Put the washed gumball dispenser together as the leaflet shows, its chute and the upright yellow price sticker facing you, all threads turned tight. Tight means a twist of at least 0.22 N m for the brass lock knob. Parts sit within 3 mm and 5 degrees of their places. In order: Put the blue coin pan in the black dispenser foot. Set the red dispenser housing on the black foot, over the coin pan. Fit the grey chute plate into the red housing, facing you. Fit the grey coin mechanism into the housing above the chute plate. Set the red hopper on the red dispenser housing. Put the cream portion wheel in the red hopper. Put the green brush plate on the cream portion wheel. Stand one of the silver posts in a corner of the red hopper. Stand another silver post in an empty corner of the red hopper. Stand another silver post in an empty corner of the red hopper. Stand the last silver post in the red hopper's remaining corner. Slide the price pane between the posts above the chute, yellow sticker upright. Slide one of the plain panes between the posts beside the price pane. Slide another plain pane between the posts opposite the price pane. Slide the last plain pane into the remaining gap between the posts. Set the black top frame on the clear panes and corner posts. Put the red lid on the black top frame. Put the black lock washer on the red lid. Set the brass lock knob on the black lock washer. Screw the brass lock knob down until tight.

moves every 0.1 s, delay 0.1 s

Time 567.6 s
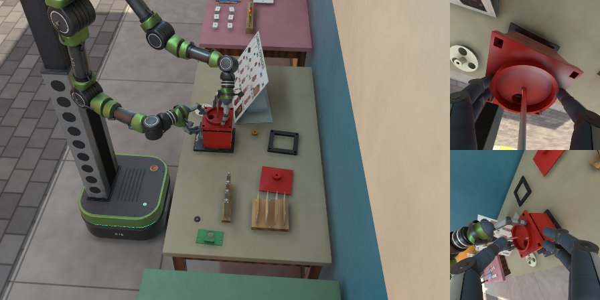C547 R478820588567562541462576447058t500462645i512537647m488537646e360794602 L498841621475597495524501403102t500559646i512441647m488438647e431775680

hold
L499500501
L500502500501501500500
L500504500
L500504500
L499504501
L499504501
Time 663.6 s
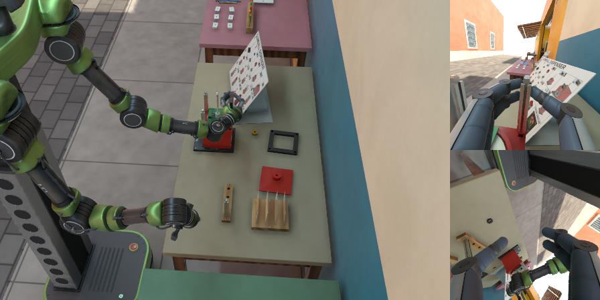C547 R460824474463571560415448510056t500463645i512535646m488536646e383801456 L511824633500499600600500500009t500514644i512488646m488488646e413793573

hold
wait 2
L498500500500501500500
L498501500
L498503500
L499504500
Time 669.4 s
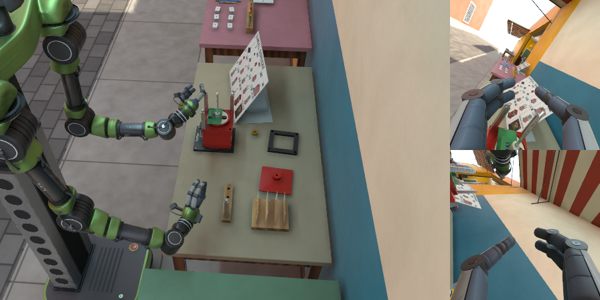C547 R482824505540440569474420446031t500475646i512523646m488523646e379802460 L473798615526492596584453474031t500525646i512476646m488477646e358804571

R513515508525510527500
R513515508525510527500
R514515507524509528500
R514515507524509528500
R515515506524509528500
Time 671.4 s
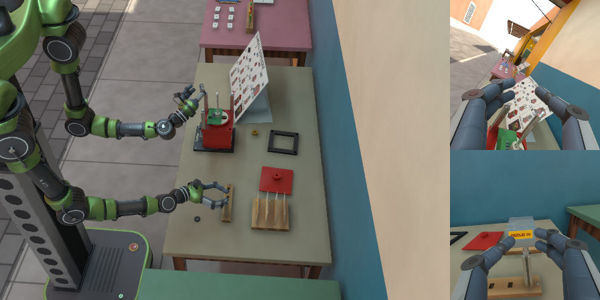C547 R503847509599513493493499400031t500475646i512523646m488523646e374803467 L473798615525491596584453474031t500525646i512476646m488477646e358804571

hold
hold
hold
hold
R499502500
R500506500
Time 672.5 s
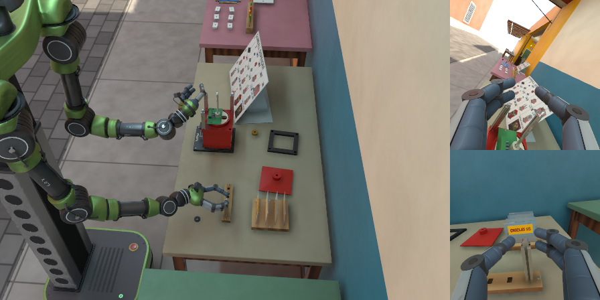C547 R503853510599514493493500400031t500475646i512523646m488523646e376803468 L473798615525491596584453474031t500525646i512476646m488477646e358804571

R499518499
R499511500
R499507500
R499504500
hold
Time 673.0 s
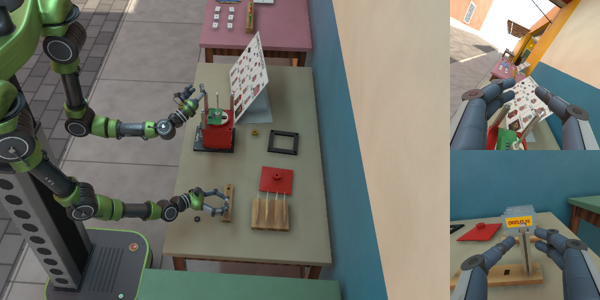C547 R503860509599514493493500400031t500475646i512523646m488523646e381801470 L473798615525491596584453474031t500525646i512476646m488477646e358804571

hold
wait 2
Rt500506500i500495500m500495500
hold
Rt500506500m500495500
Rt500506500i500495500m500495500
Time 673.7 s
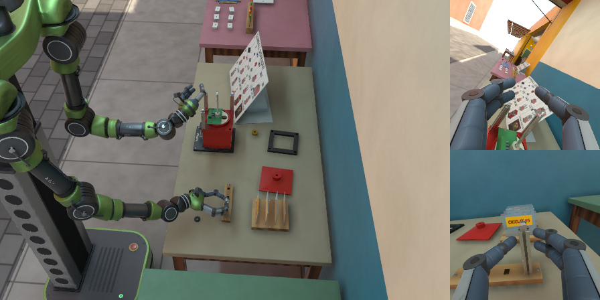C547 R503860509599514493493500400024t500479646i512520646m488520647e382801470 L473798615525491596584453474031t500525646i512476646m488477646e358804571

Rt500506500i500495500m500495500
Rt500506500i500495500m500495500
Rt500501500i500495500m500495500
Rt500507497i500495498m500495498
Rt500519490i500486494m500486494
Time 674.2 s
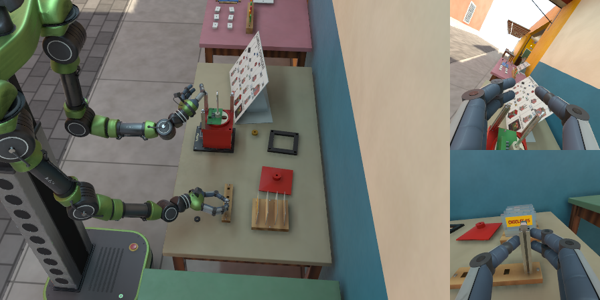C547 R503860509599514493493500400013t500485646i512515647m488515647e382801470 L473798615525491596584453474031t500525646i512476646m488477646e358804571

Rt500530482i500479489m500478489
Rt500531481i500476488m500476488
hold
Rt500529483i500475488m500475487
hold
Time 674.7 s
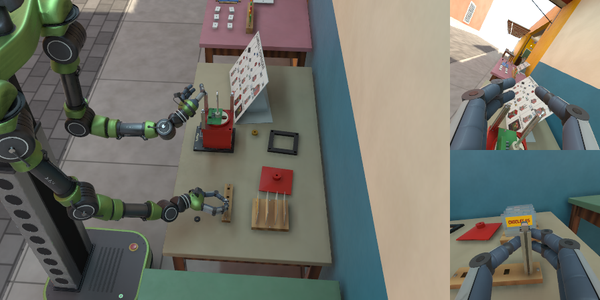C547 R503860509599514493493500400009t500488644i512514646m488514646e382801470 L473798615525491596584453474031t500525646i512476646m488477646e358804571

hold
R499495500
R498490500
R494482503500498498500
R488477507501495496500
R474477517503489493500
R462480526504483490500
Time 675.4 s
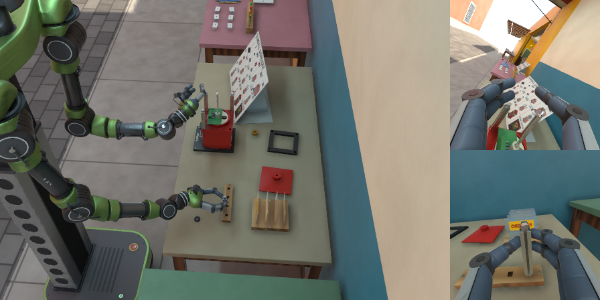C547 R501855511599512496496501400009t500488644i512514646m488514646e378802469 L473798615525491596584453474031t500525646i512476646m488477646e358804571

R452484534504477488500
R448487537504473488500
R447489539504470489500
R447490539503468490500
R447491539502467492500
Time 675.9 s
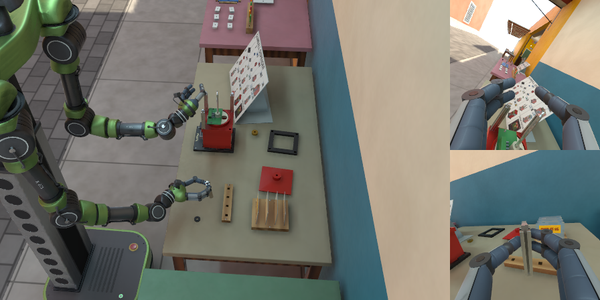C547 R483849525596497528528505404009t500488644i512514646m488514646e368804465 L473798615525491596584453474031t500525646i512476646m488477646e358804571

R447491539501466494500
R447492539500466496500t500528484i500475487
R448492539499466497500
R452493536498469498500
R457494533497473499500
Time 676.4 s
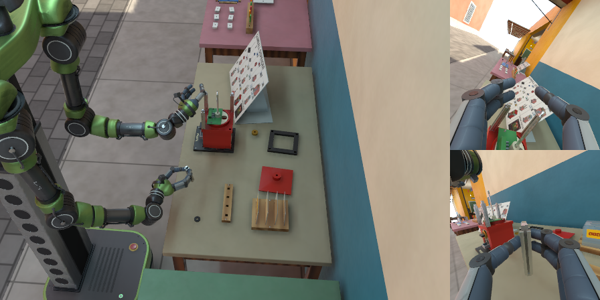C547 R462845541574491566567502425009t500488644i512514646m488514646e365804464 L473798615525491596584453474031t500525646i512476646m488477646e358804571

R465495527496479500500
R472495522497483501500
R479497515498488501500
R486498510498492500500
R492499506499495500500
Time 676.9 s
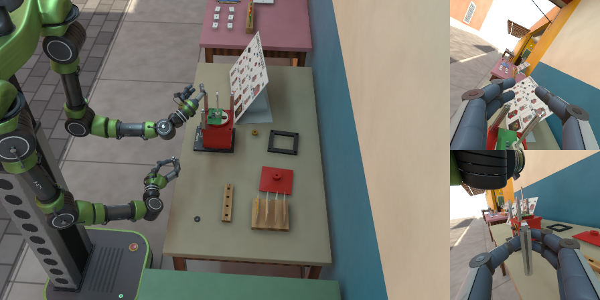C547 R449844551555494583583500445009t500488644i512514646m488514646e365804464 L473798615525491596584453474031t500525646i512476646m488477646e358804571

hold
hold
R498499500500499500500
hold
hold
hold
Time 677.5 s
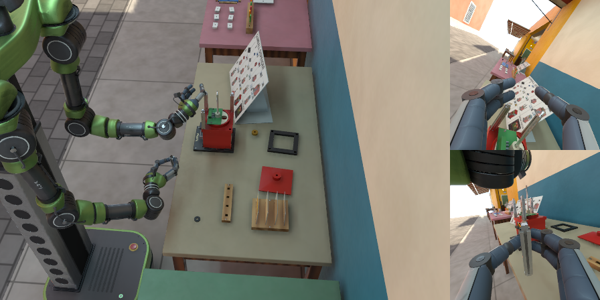C547 R448844553552495585585500448009t500488644i512514646m488514646e366804464 L473798615525491596584453474031t500525646i512476646m488477646e358804571

hold
R500495500e500496500 L499495500e501496500
R500488500e500489500 L499488500e501489500
R499479500e500481500 L499479500e501481500
R499471499t500527485i500474487m500474486e498475499 L499471499e501475500
R498466499e497473498 L498465499e500472500
R499467499e498472499 L498466499e500472500
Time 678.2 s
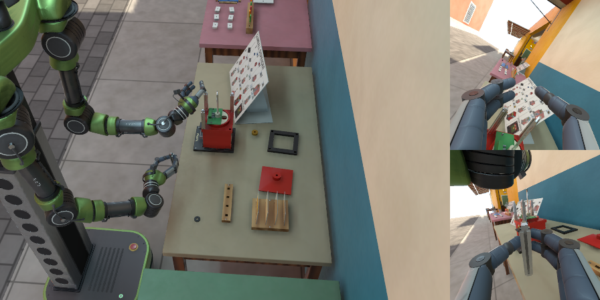C547 R448839553552495585585500448009t500488644i512514646m488514646e365800464 L473793615525491596584453474031t500525646i512476646m488477646e358800571

R499469500e499472500 L498469500e500472500
R499471500e500472500 L499471500e501472500
R499472500e501472500 L499472500e501472500
R499472500e501472500 L499472500e501472500
R499472500e500472500 L499472499e501472500
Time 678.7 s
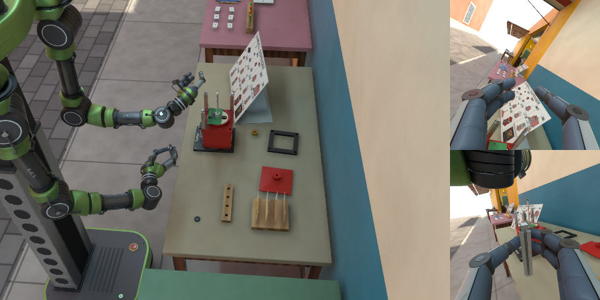C547 R448827553552495585585500448009t500488644i512514646m488514646e365789464 L473781615525492596584453474031t500525646i512476646m488477646e358789571

R499472500e500472500 L499472499e501472500
R499474499e501472501 L499474499e501472500
R499479499e504473502 L499479500e501473500
hold
hold
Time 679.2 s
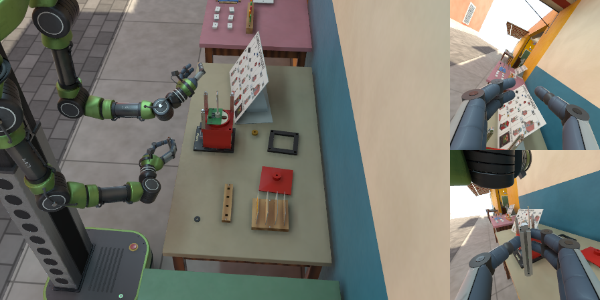C547 R448816553552495585585500448009t500488644i512514646m488514646e365778464 L473771615525491596584453474031t500525646i512476646m488477646e358778571

hold
hold
hold
L498498499 B502501500
B508505500
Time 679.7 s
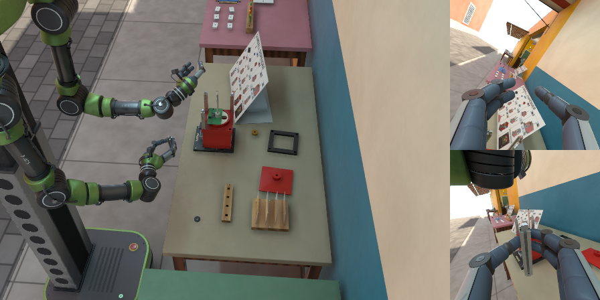C547 R448815553552495585585500448009t500488644i512514646m488514646e366775464 L473769615525491596584453474031t500525646i512476646m488477646e358775571

B517511500
B525517500
B533522500
B540526500
B546530500
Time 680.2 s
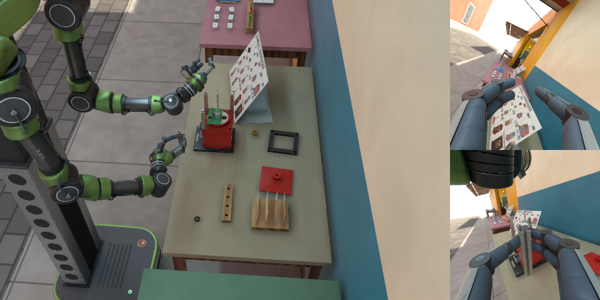C547 R460815559552495585585500448009t500488644i512514646m488514646e376775470 L485769621526491596584453473031t500525646i512476646m488477646e369775577

B550533500
B554536500
B557537500
Rt500526486i500474486 B559538500
B559539501
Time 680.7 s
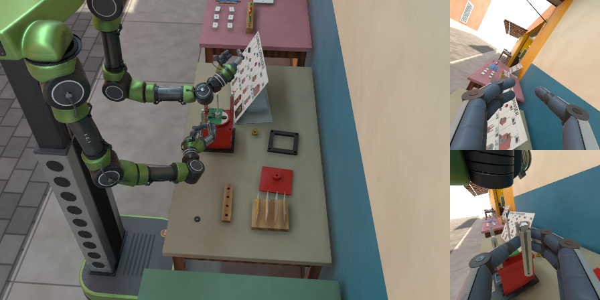C547 R490815575552495585585500448009t500488644i512514646m488514646e405775485 L515769637525491596584453474031t500525646i512476646m488477646e397775592

B557538501
B555536500
B552534500
B547531500
B541527500
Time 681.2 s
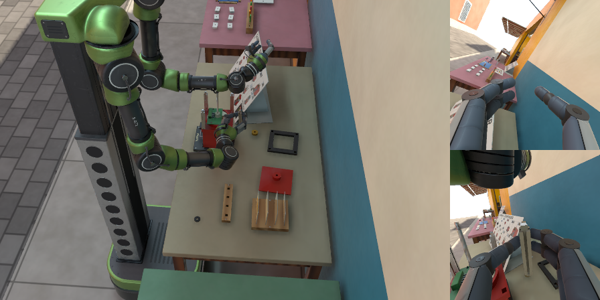C547 R522815592552495585585500448009t500488644i512514646m488513646e436775502 L547769655525492596584453474031t500525646i512476646m488477646e429775609

B534522500
B527518500
B519512500
B511507500
hold
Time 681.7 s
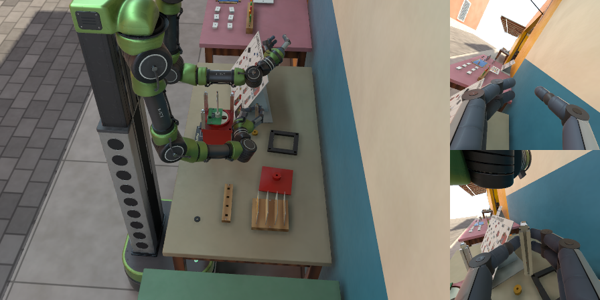C547 R538815601552495585585500448009t500488644i512514646m488513646e454775511 L563770663525492596584453474031t500525646i512476646m488477646e446775619

hold
hold
hold
hold
hold
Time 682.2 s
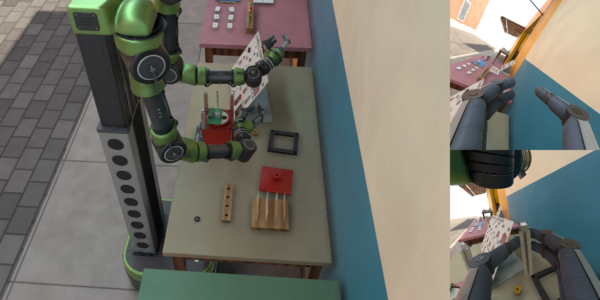C547 R537815600552495585585500448009t500488644i512514646m488513646e455775512 L562769663525491596584453474031t500525646i512476646m488477646e447775619

hold
hold
hold
hold
hold
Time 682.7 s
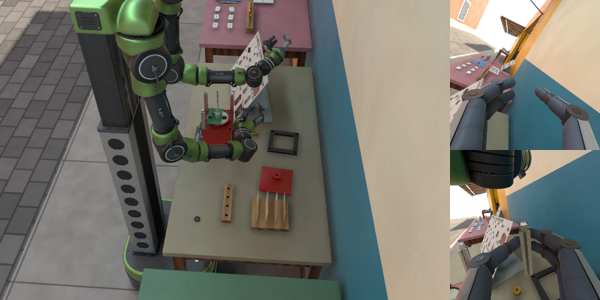C547 R538815600552495585585500448009t500488644i512514646m488513646e455775512 L563769663525491596584453474031t500525646i512476646m488477646e448775619

hold
hold
R493500500499498500500
R484502500498495501500
R473504501496491501500
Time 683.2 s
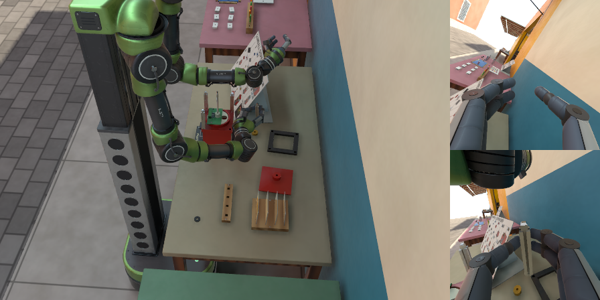C547 R537815600551495586586500449009t500488644i512514646m488513646e455775512 L563769663525491596584453474031t500525646i512476646m488477646e448775619

R465506502494487502500
R457508503493483502500
R452510503491480503500
R454511503492480502500
R458511502492482502500
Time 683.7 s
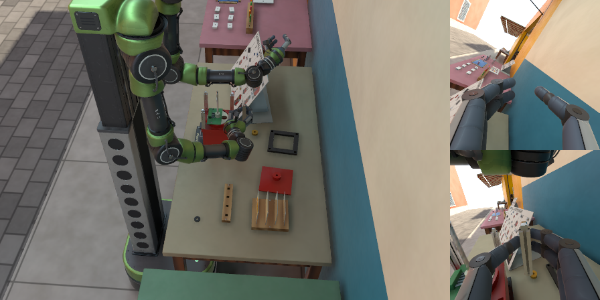C547 R522818602534504594594498466009t500488644i512514646m488513646e451776510 L562769663525491596584453474031t500525646i512476646m488477646e448775619

R465510502494485502500
R472509502495489501500
R480507501497492501500
R487505501498495500500t500526487i500474486m500474485
R493503500498497500500
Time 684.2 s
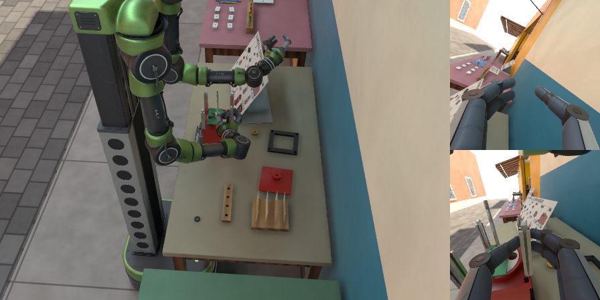C547 R510822603517512598599499483009t500487644i512514646m488513646e450776510 L563769663525491596584453474031t500525646i512476646m488477646e448775619

R496502500499498500500
hold
Rt500528485i500476487m500476487
hold
hold
R500499500500499500500
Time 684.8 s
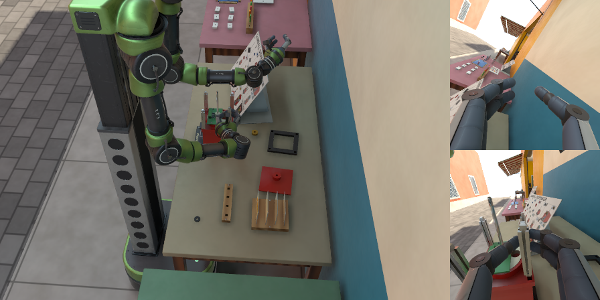C547 R509823603515513598599499485009t500486645i512513645m488512645e450776510 L563769663525491596584453474031t500525646i512476646m488477646e448775619

R501499500501498501500
R501500500501497501500
R500503500
R499505500
R499506500
